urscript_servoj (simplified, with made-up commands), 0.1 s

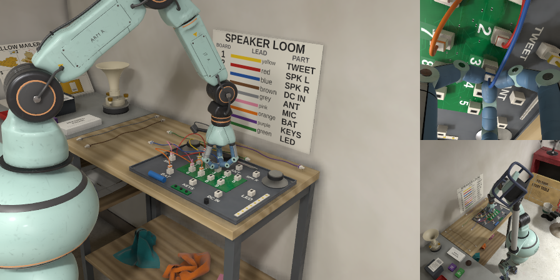R joints 20 42 104 7 28 -13, 465 -166 26, 3 1 -100, 98 -21 2, 5, tips 0 -14 133, 6 9 132, -5 3 130. Torso joints 306. Base. Camera -412 -900 603, 69 61 -39, 67 -74 2
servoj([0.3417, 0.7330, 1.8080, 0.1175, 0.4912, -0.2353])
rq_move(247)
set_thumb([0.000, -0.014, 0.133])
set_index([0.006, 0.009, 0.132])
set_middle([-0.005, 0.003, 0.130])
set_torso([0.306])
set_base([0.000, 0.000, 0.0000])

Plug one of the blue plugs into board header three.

servoj([0.3394, 0.7413, 1.8057, 0.1169, 0.4868, -0.2321])
rq_move(255)
set_thumb([0.000, -0.002, 0.125])
set_index([0.001, -0.008, 0.123])
set_middle([0.000, 0.000, 0.126])
set_base([0.000, 0.000, 0.0003])
